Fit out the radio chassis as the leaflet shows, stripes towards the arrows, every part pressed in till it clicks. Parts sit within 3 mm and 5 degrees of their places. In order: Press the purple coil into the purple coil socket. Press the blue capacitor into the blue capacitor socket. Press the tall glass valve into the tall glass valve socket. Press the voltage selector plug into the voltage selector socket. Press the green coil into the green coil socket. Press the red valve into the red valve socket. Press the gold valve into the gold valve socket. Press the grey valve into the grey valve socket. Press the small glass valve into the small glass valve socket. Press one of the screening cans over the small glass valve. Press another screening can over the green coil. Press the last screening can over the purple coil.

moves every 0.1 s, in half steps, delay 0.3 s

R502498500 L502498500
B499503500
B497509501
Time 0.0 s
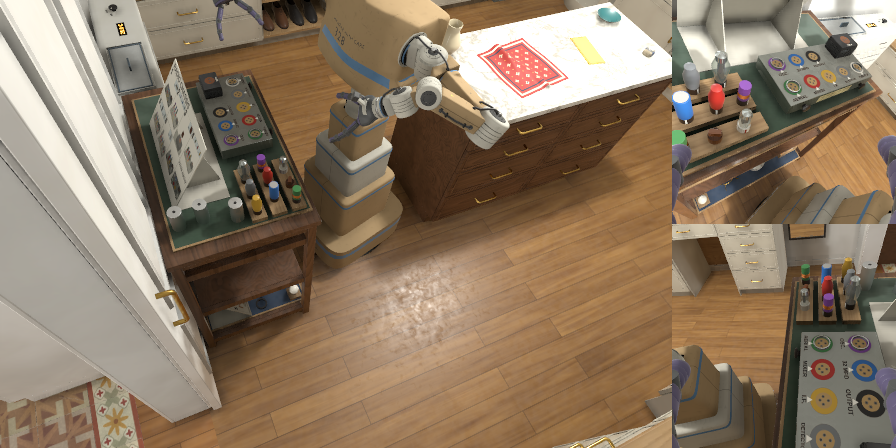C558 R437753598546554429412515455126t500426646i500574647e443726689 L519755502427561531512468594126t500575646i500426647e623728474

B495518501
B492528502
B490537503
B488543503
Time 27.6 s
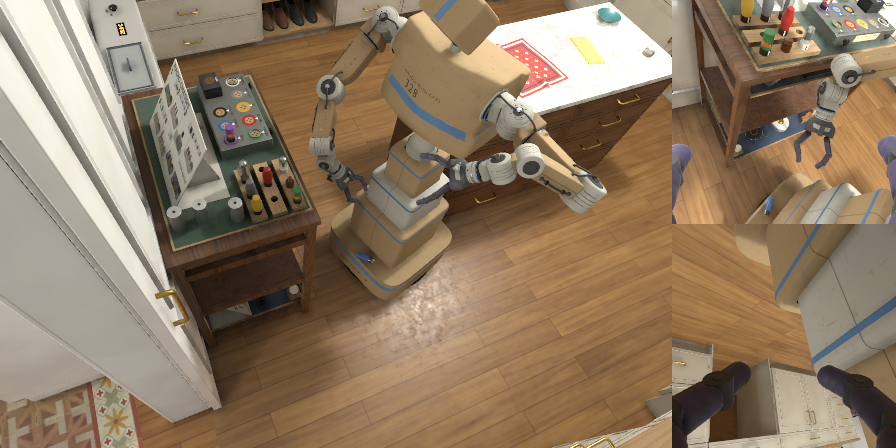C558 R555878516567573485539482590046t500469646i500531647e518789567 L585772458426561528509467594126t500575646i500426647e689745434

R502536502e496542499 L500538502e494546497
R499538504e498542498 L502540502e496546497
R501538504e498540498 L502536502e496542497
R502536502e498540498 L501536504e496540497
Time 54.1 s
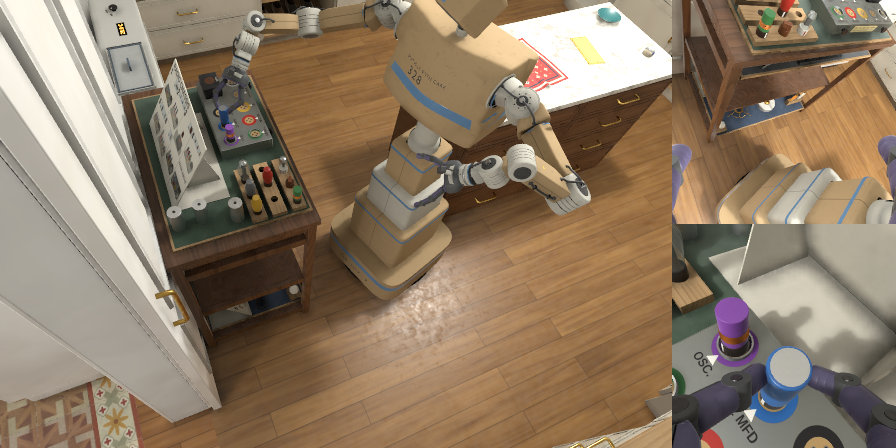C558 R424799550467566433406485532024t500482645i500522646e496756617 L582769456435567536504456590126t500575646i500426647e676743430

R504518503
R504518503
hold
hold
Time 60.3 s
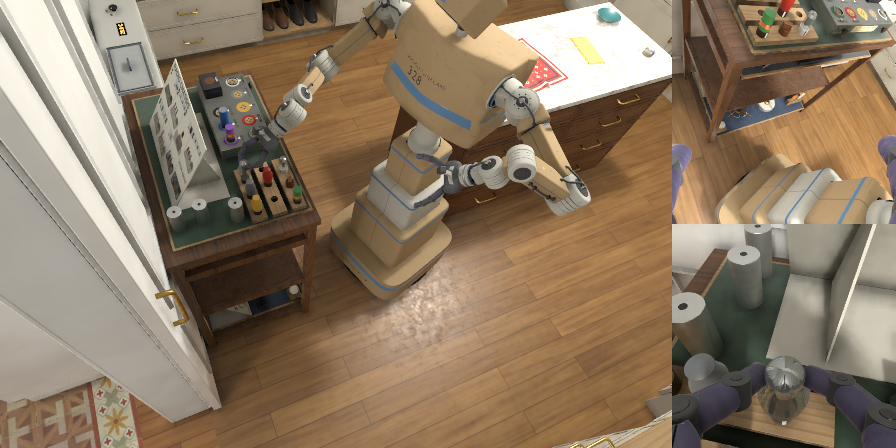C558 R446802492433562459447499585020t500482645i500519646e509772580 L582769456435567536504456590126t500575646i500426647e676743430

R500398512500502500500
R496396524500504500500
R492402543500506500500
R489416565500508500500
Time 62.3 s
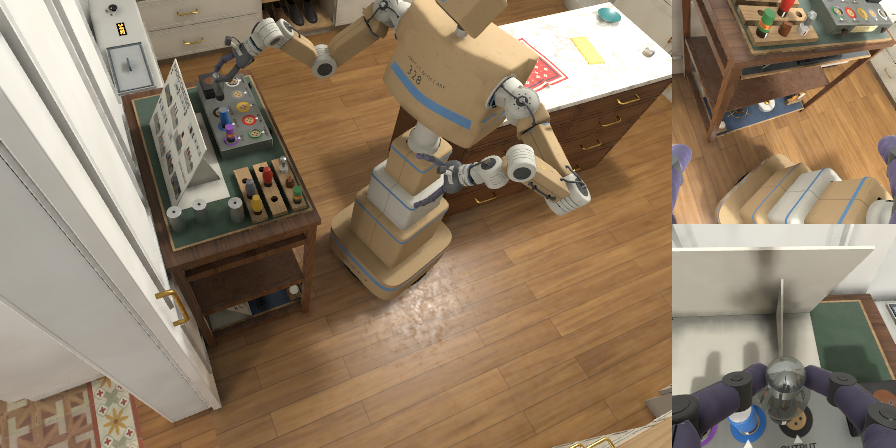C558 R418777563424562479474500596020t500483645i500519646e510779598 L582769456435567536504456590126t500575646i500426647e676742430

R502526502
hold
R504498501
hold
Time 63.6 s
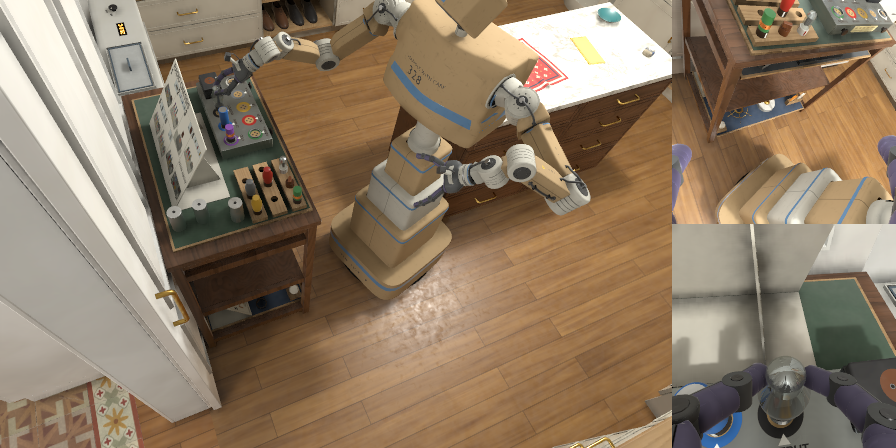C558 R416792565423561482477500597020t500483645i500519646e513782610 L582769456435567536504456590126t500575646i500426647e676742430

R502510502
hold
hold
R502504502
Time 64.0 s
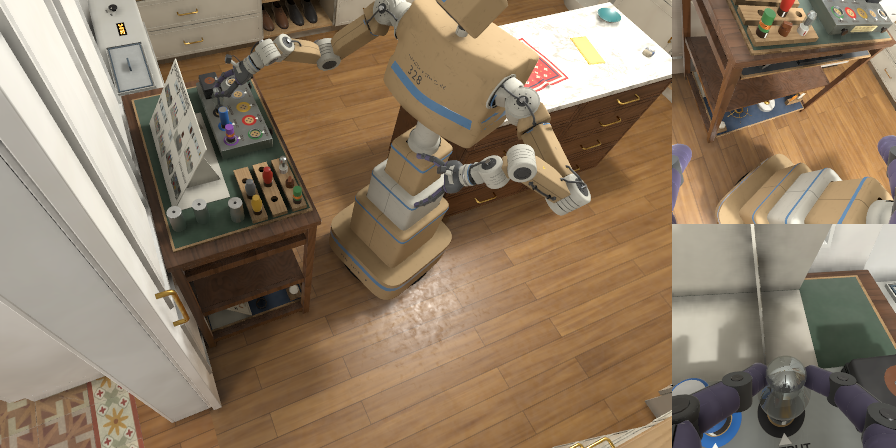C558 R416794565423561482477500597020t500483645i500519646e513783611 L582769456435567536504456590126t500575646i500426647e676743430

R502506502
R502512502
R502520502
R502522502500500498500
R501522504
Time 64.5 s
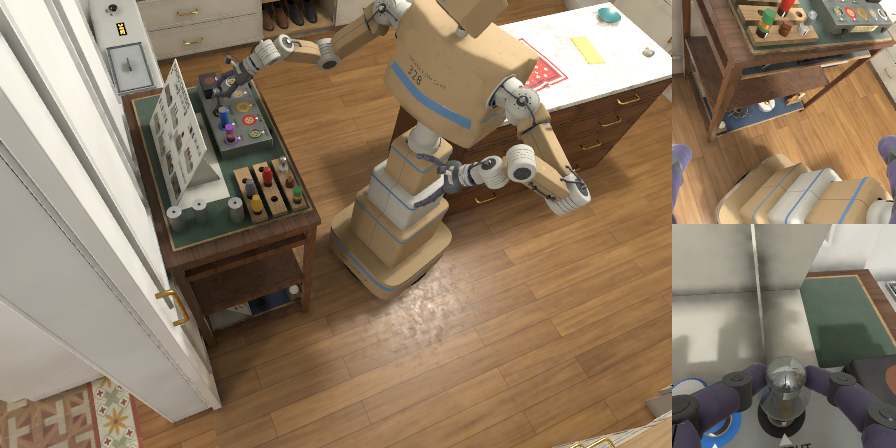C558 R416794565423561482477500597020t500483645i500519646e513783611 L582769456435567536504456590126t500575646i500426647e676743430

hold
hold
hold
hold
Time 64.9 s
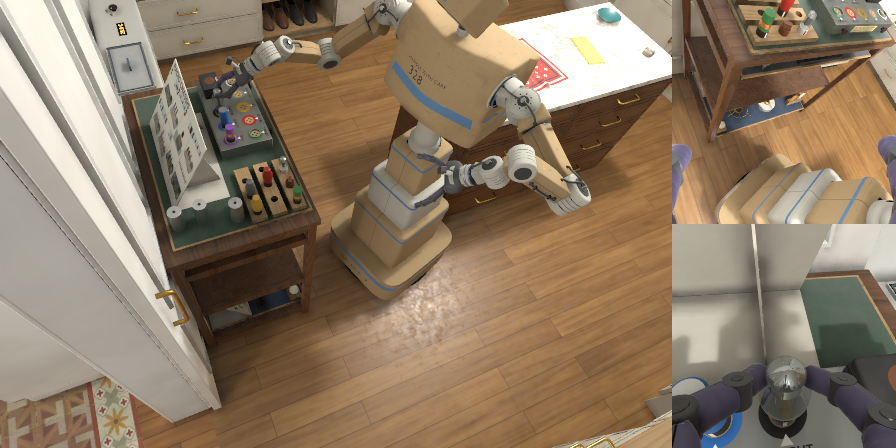C558 R416796565423560481477500597020t500483645i500519646e514783611 L582769456435567536504456590126t500575646i500426647e676743430

R504506503t500525488i500462480
R504500503t500509497i500486496
R501498504t500499500i500501500
Rt500497500i500503500
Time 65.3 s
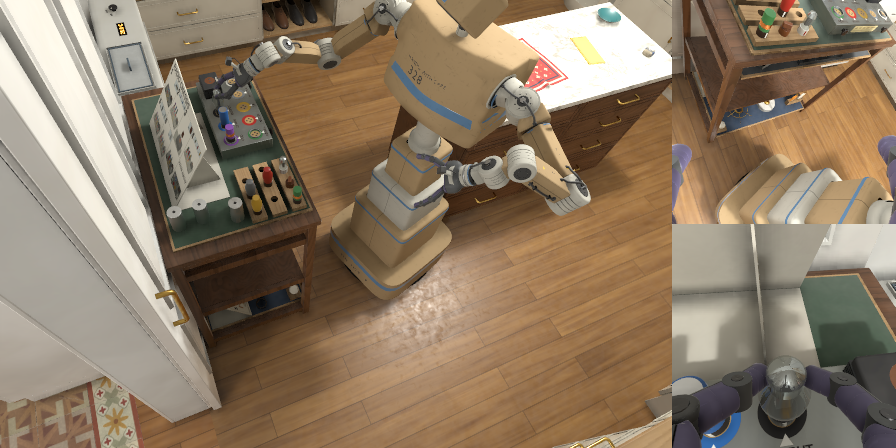C558 R416796565423560481477500597020t500483645i500519646e514783611 L582769456435567536504456590126t500575646i500426647e676743430

R502500502t500496500i500504500
Rt500492500i500507500
hold
hold
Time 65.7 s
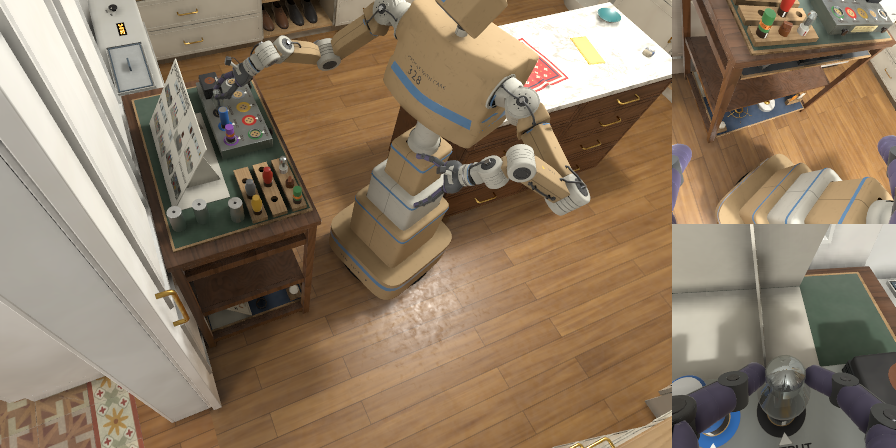C558 R416796565423561482477500597027t500479645i500523646e514783611 L582769456435567536504456590126t500575646i500426647e676743430

R504472503t500498501i500501500
R504450503
R502442500
R500450500
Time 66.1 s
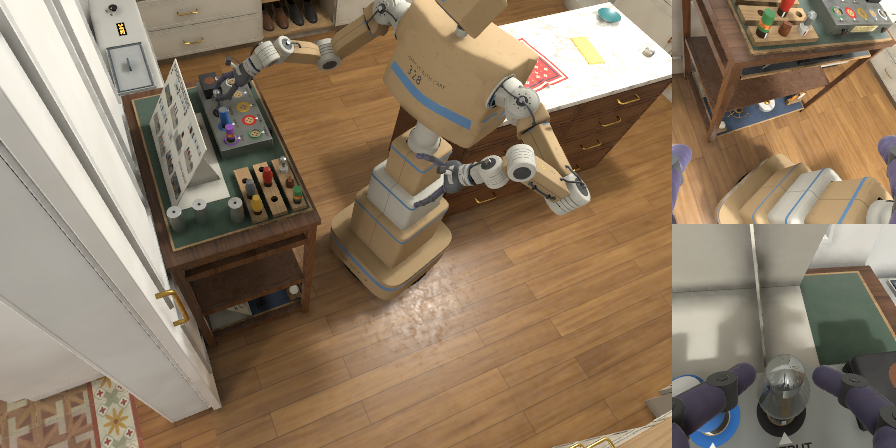C558 R416794565423561482477500597040t500472645i500528646e513783610 L582769456435567536504456590126t500575646i500426647e676742430

R502468502
R502486502
R502494502
hold
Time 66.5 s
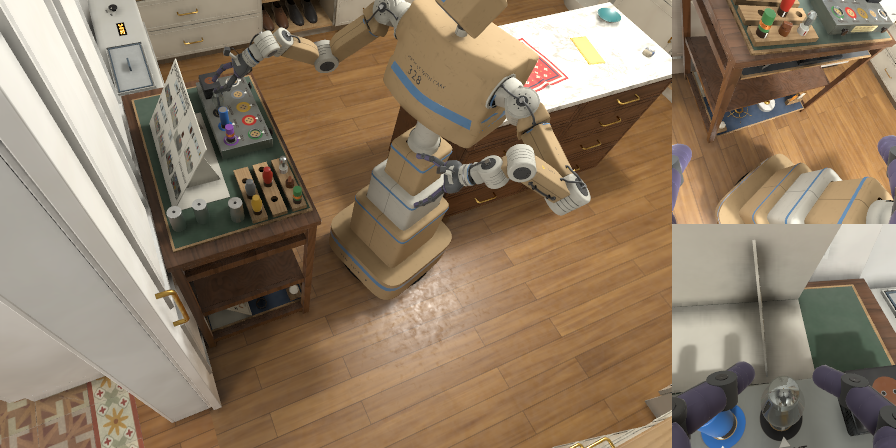C558 R416785565423561482477500597040t500471646i500528646e511781605 L582769456435567536504456590126t500575646i500426647e676742430

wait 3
R504498501
hold
hold
R502496502
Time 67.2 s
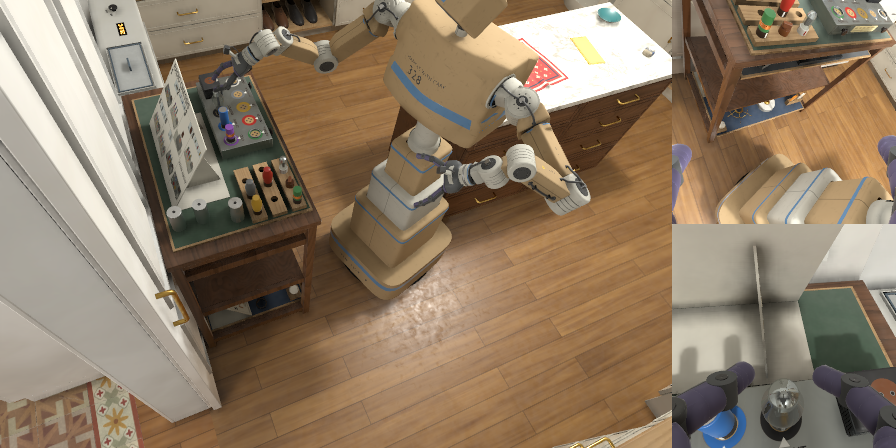C558 R416785565423561482477500597040t500471646i500528646e511781605 L582769456435567536504456590126t500575646i500426647e676742430

hold
B500496504
B500484515
B500468529
B500455540
B500450545
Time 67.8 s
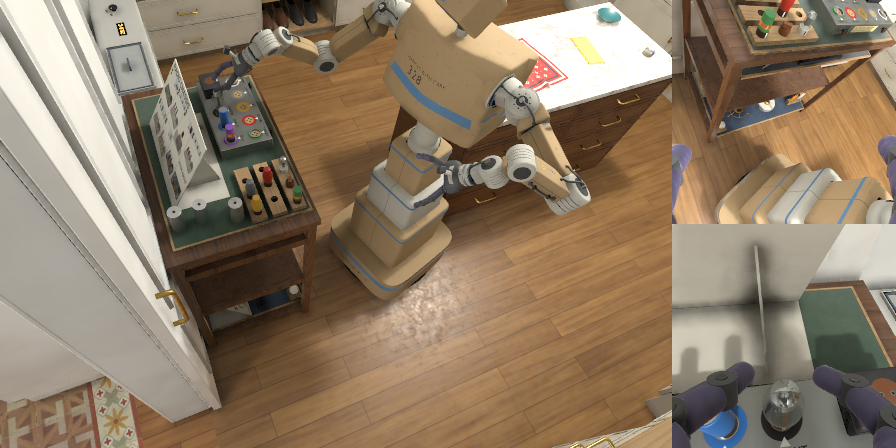C558 R416784564423561481476500597040t500471646i500528646e509781605 L582769456435567535503456590126t500575646i500426647e677742434

B500453543
B500463534
B500480519
hold
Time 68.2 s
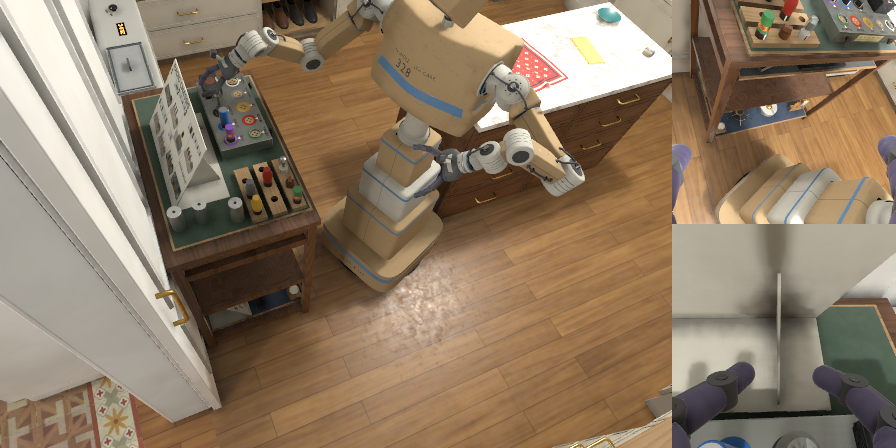C558 R403785556426562472465500594040t500471646i500528646e490781606 L581768469432568527493456590126t500575646i500426647e678743457

hold
hold
L499496508500500500500
hold
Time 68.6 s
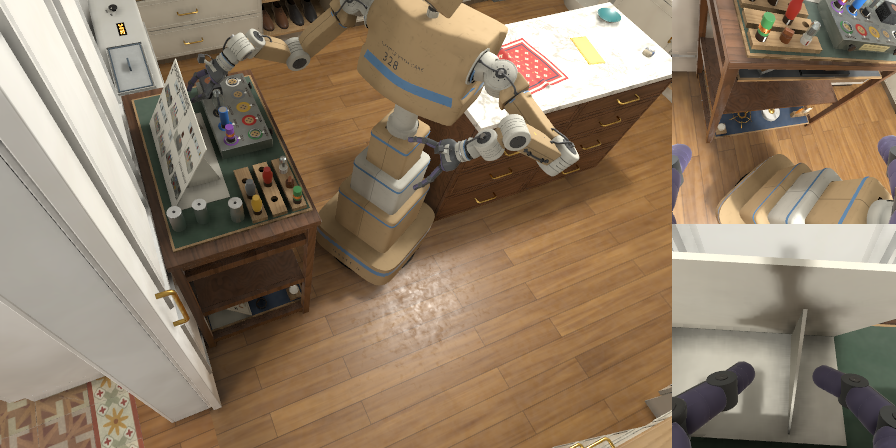C558 R398785550428561469460500592040t500471646i500528646e485781606 L580769472430568524488456589126t500575646i500426647e679742463

hold
L502498500
hold
hold
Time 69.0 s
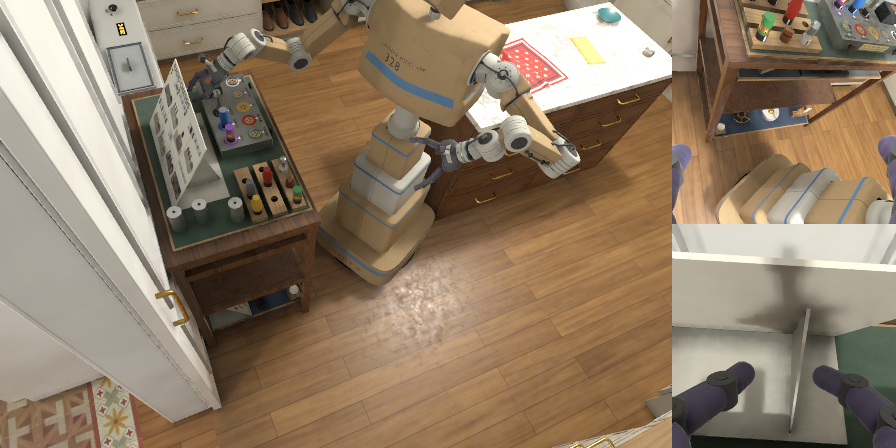C558 R399785550428561469460500592040t500471646i500528646e486781606 L581769472430567524488456589126t500575646i500426647e678742463

hold
R522498490500500498500
R547496476t500499500i500501500
R570496461503500496500
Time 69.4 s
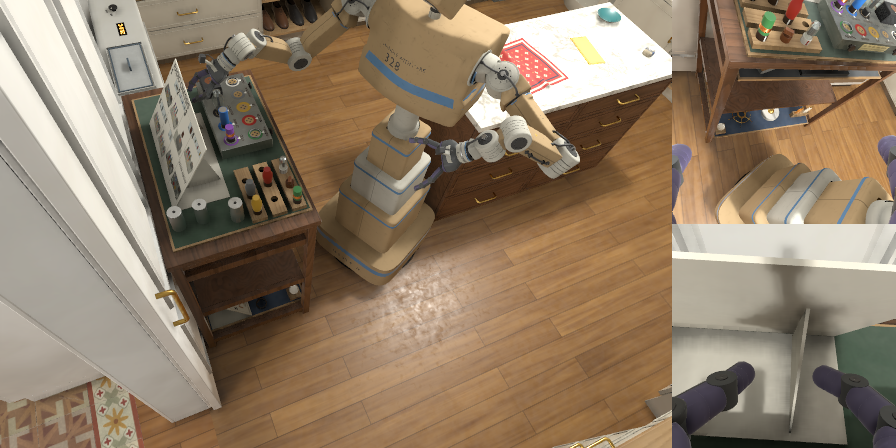C558 R399785550428561469460500592040t500471646i500528646e486781606 L581769472430567524488456589126t500575646i500426647e678742463

R586496452503500494500
R595496446503502492500
R595496446503502492500
R599498444503500492500
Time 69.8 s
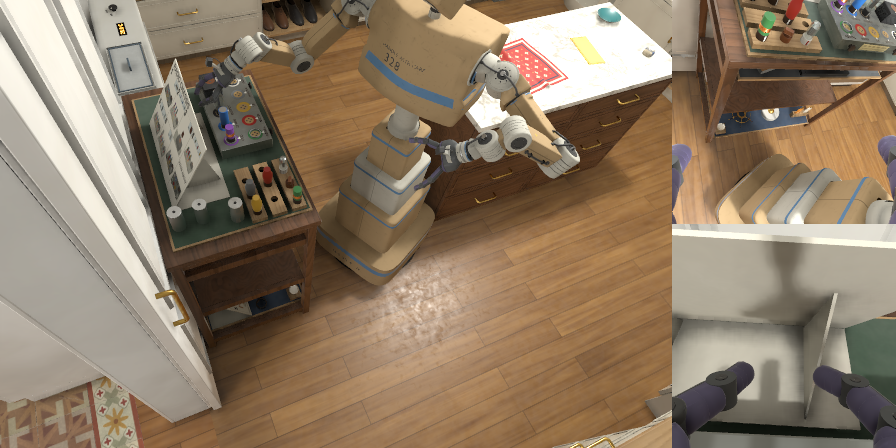C558 R410784544429563469460500592041t500471646i500529646e490784603 L581769472430567524488456589126t500575646i500426647e678742463

R597498446501500492500
R597496444501502492500e512492453
R597496442503500492500
R595496444503500492500
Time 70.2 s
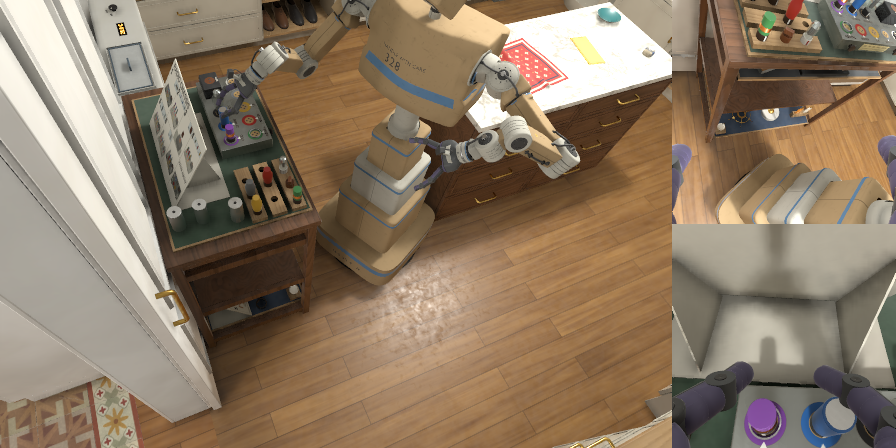C558 R430785532432567471461500592042t500470646i500529646e492785598 L581769472430567524488456589126t500575646i500426647e678742463

R595498446503500492500
R597496446503502492500
R595496446504502490500
R597498444502500490500e518474444
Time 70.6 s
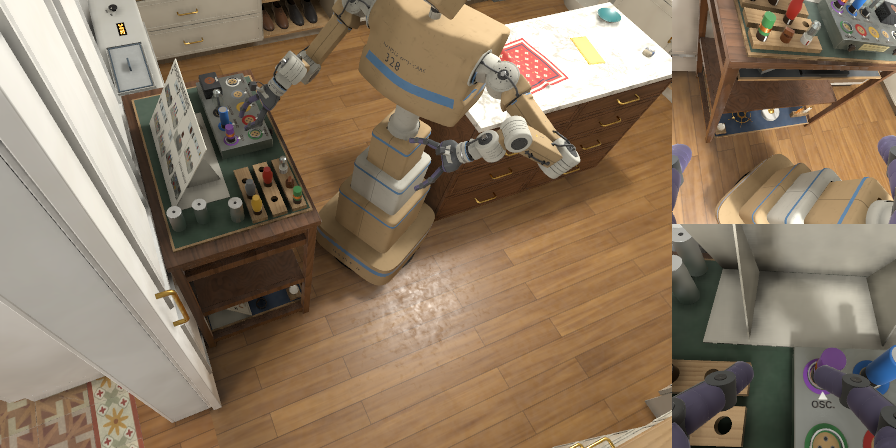C558 R451784519435571473462500592042t500470646i500529646e495782587 L581769472430567524488456589126t500575646i500426647e678742463

R594504448501500492500e513472451
R592518451503500492500e516474454
R586534452503500492500e526482458
R576556459501500494500e526492470
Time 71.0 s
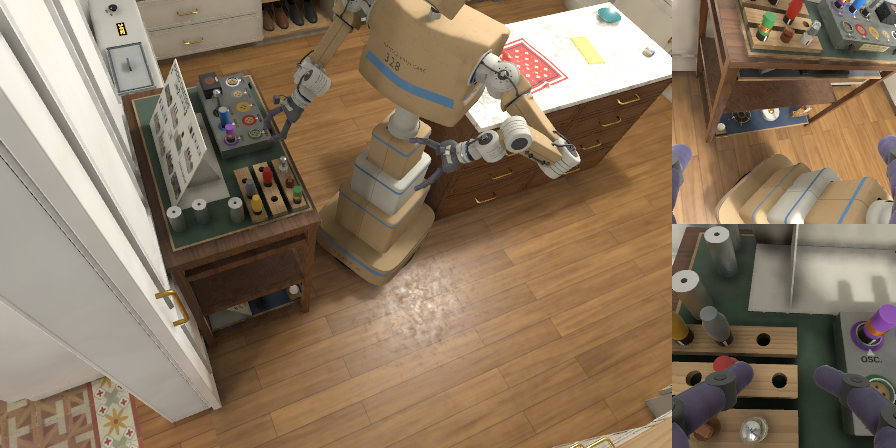C558 R469785508438575475463500593042t500470646i500529646e498779578 L581769472430567524488456589126t500575646i500426647e678742463

R560574468499500494500e523502484
R540590479e519510497
R524594490e518514503
R511580498500498498500
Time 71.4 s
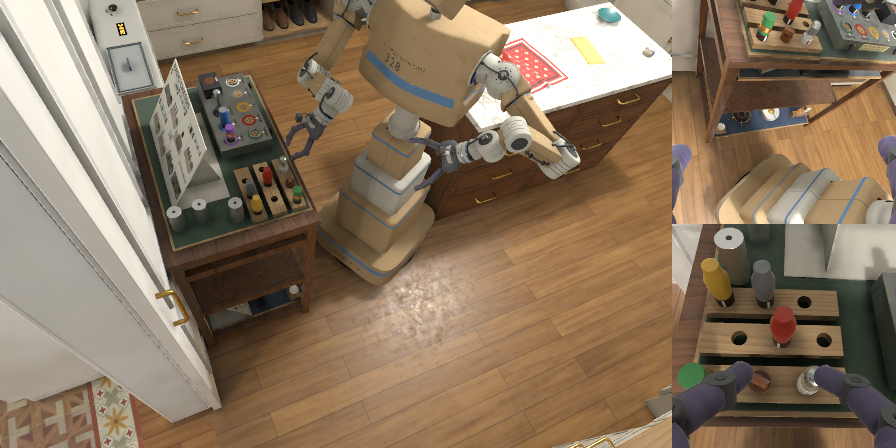C558 R489794496441578478463499593042t500470646i500529646e503775569 L581769472430567524488456589126t500575646i500426647e678743463

R504558503
R501528504
R499508504
hold
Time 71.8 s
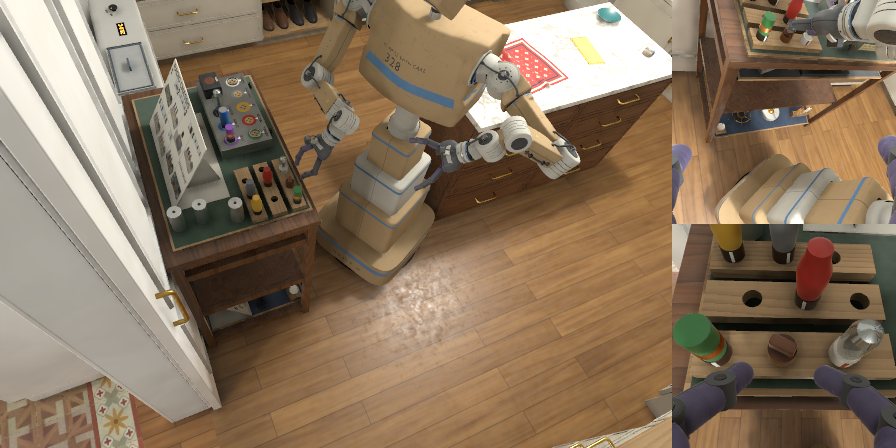C558 R493812494442579478463499593042t500470646i500529646e506778570 L581769472430567524488456589126t500575646i500426647e678742463

hold
hold
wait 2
R497496504
hold
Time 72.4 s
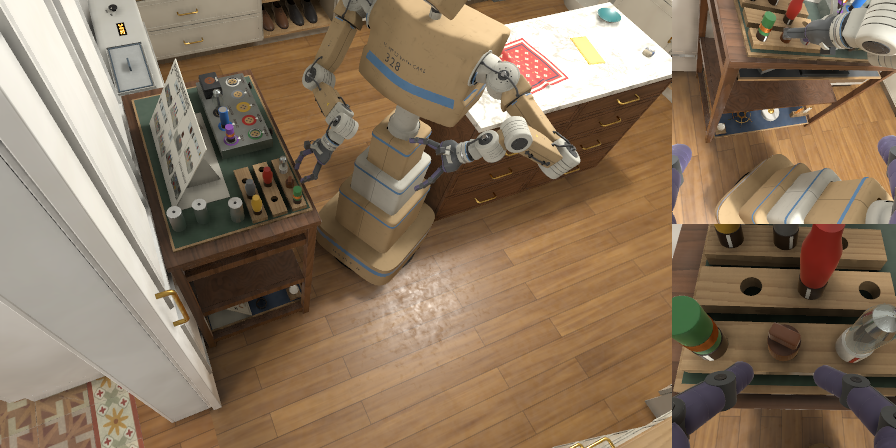C558 R493815494443579478463500593042t500470646i500529646e506778571 L581769472430567524488456589126t500575646i500426647e678742463

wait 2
R490510498
R479522494
R471530491
R470528489498500500500
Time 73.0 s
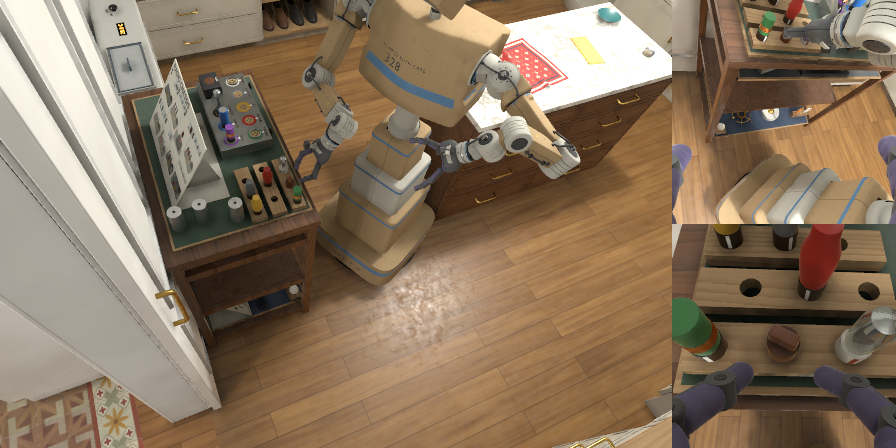C558 R493815494443579477463500593042t500470646i500529646e506779571 L581769472430567524488456589126t500575646i500426647e678742463

R475524492
R483518495t500505500i500496500e515504495
R490510498
Rt500505500i500496500
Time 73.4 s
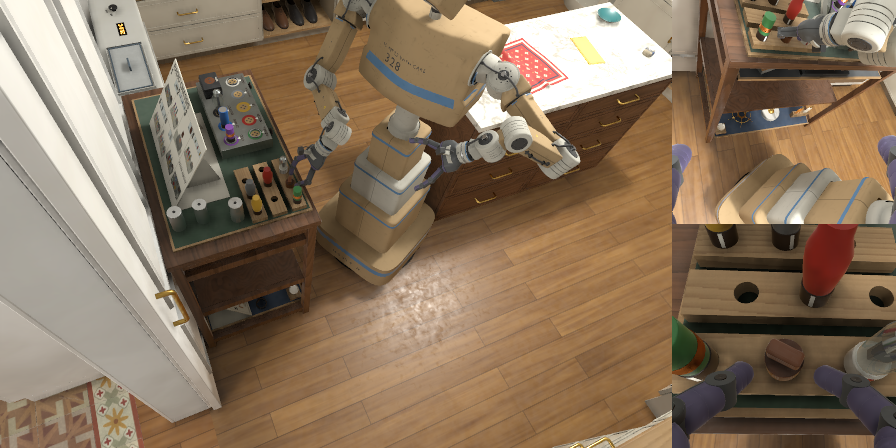C558 R487821491443579478463500593042t500470646i500529646e508779571 L581769472430567524488456589126t500575646i500426647e678742463

R497498504t500505500i500496500
Rt500505500i500496500
Rt500505500i500496500
Rt500501500i500499500
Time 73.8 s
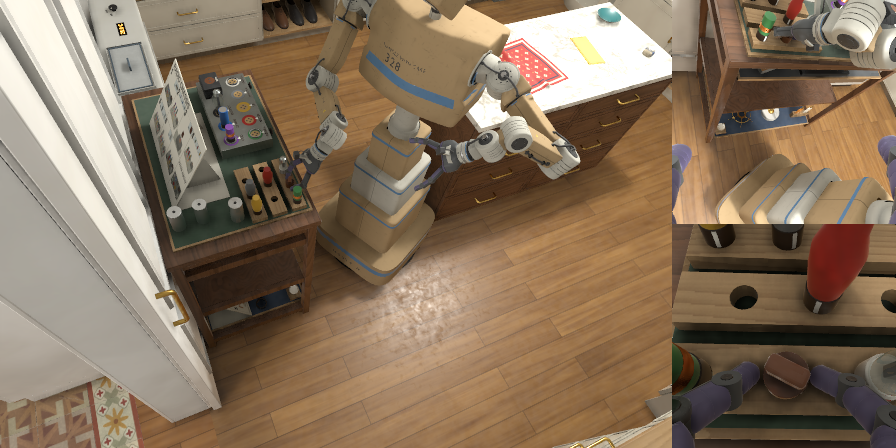C558 R485824490443579477463500593032t500476646i500525646e509780570 L581769472430567524488456589126t500575646i500426647e678743463

Rt500514495i500480493
Rt500526487i500462481
Rt500534480i500453469
Ri500453470
R500494502t500533481i500452469
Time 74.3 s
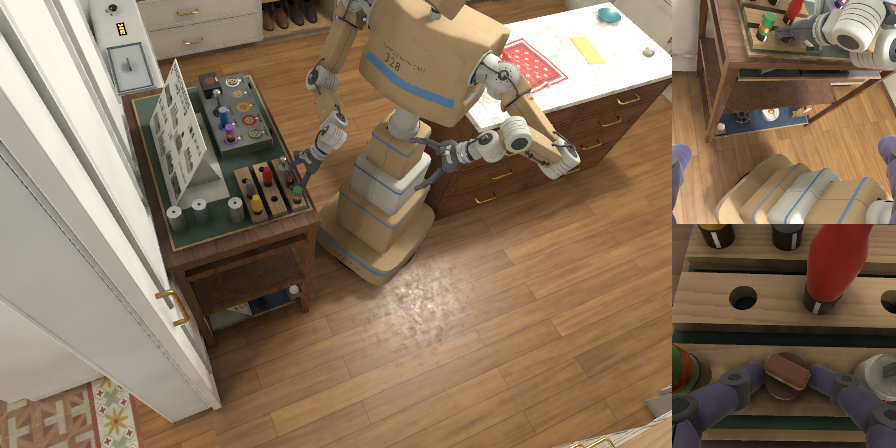C558 R485824490443579477463500593024t500481646i500522646e509780570 L581769472430567524488456589126t500575646i500426647e678743463

R500476502t500532482
R499452504
R496426511
R488408520500498500500
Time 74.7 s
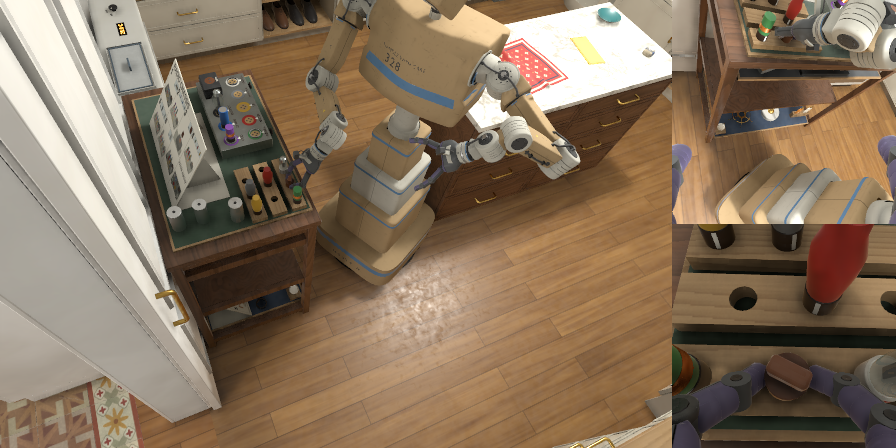C558 R485822490443579477463500593023t500482645i500522646e509779570 L581769472430567524488456589126t500575646i500426647e678743463

R475406538500496500500
R462414556500494500500
R450434577500492500500
R442460587502492500500
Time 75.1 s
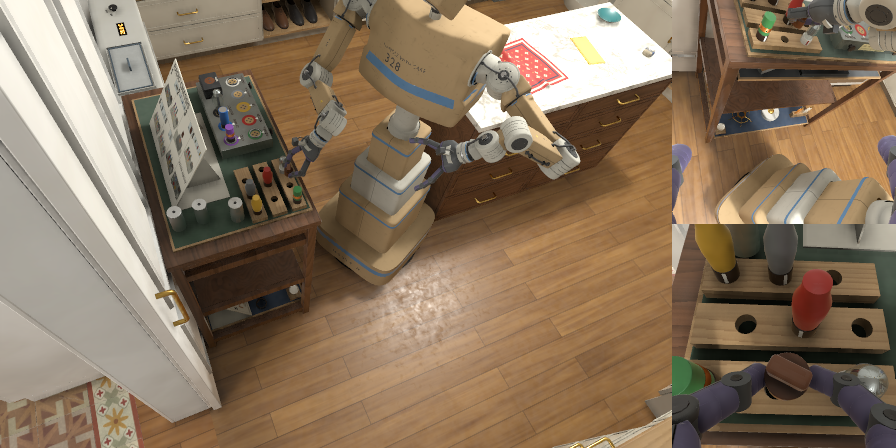C558 R482805494443579476461501592023t500482645i500522646e501776572 L581769472430567524488456589126t500575646i500426647e678743463

R437478595502492500500
R437490595502490500500
R436496596502490500500
R434498598500490500500
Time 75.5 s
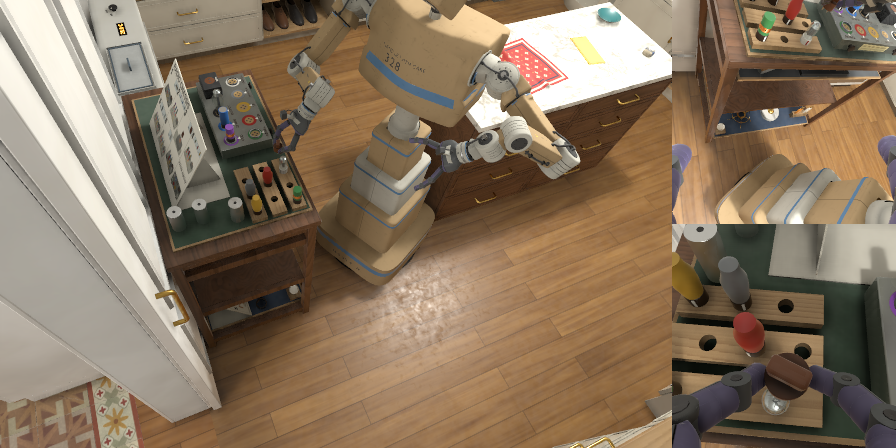C558 R471796511445579472455501589023t500482645i500522646e491779586 L581769472430567524488456589126t500575646i500426647e678743463

R434500596500490500500
R436500596502490502500
R434498596502490502500
R434498596502492502500
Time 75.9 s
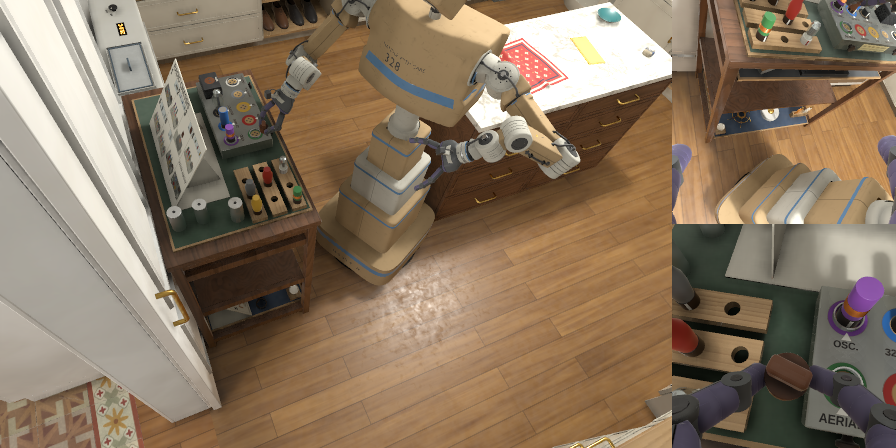C558 R458795530448579467448501585023t500482645i500522646e491786604 L581769472430567524488456589126t500575646i500426647e678743463

R434500596502492502500
R434500598502490502500
R434500598502490500500
R432500598502492500500
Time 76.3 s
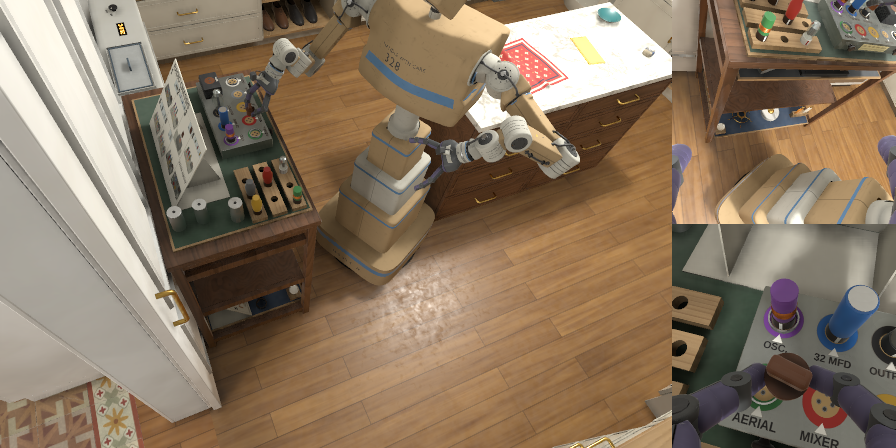C558 R444795550451579463441501581023t500482645i500522646e500793611 L581769472430567524488456589126t500575646i500426647e678743463

R431500593502492500500
R429500593502490500500
R424500588502490500500
R421500582502492500500
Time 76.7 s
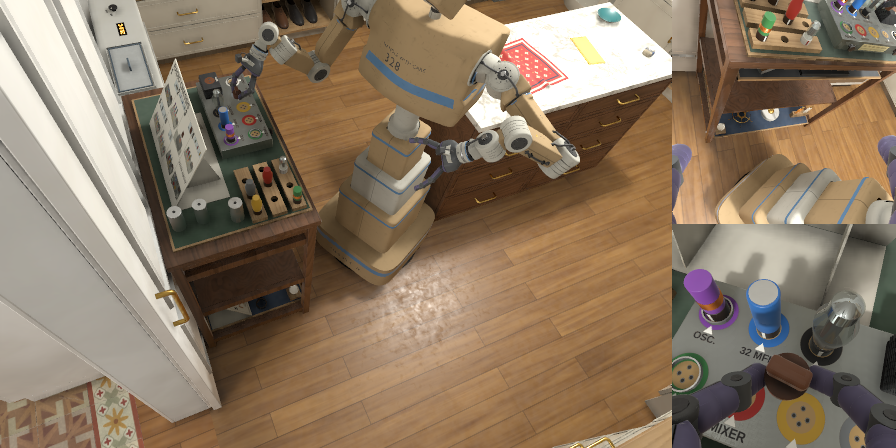C558 R430795570454579459435501576023t500482645i500522646e502793605 L581769472430567524488456589126t500575646i500426647e678743463

R418500575502492500500
R422500565502490500500
R437502546502492502500
R456504529502496502500
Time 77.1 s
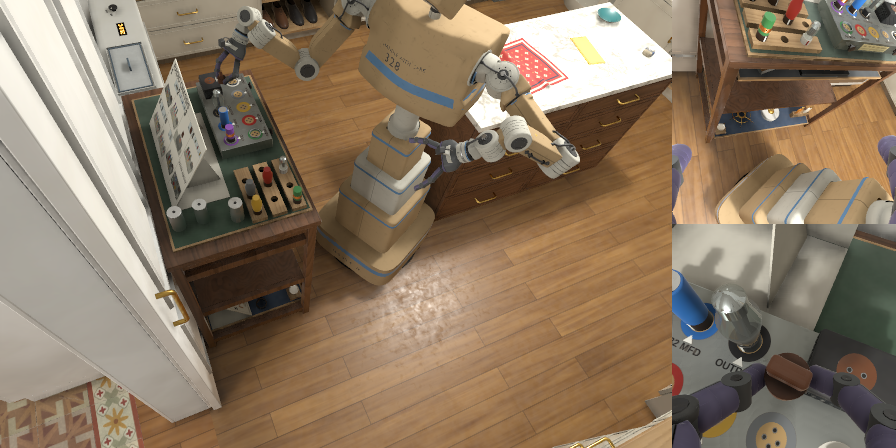C558 R416795585457579456430501571023t500482645i500522646e494787601 L581769472430567524488456589126t500575646i500426647e678743463

R479502515
hold
hold
hold
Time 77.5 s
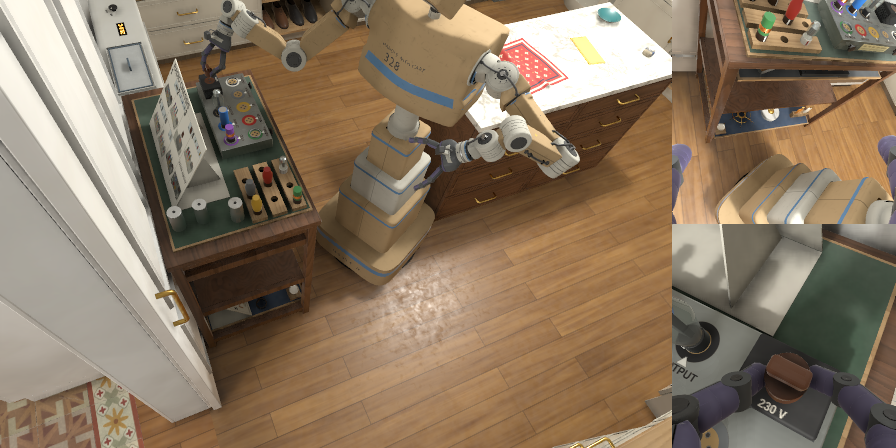C558 R404796594459579454426501567023t500482645i500522646e483777600 L580769472430567524488456589126t500575646i500426647e678743463

hold
R502498500
hold
R504498501
hold
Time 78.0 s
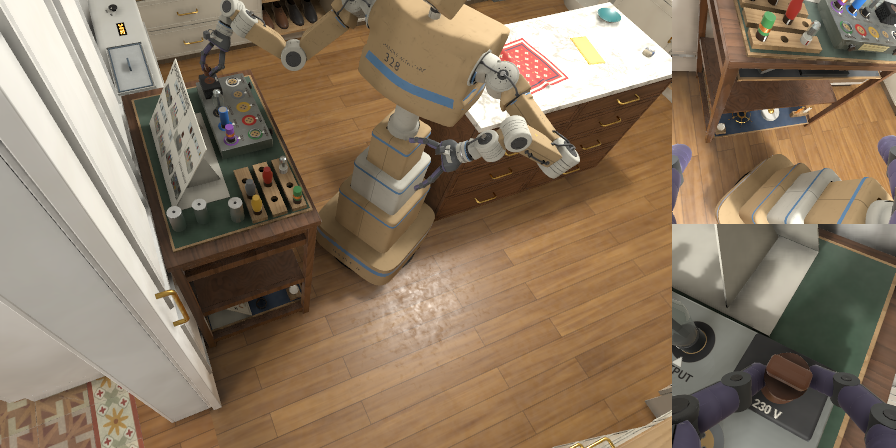C558 R404796594458579455426500568023t500482645i500522646e483777600 L581769472430567524488456589126t500575646i500426647e678743463

R502498500
hold
R502498500
R504504499500502500500
R505512497500506500500
R505514497
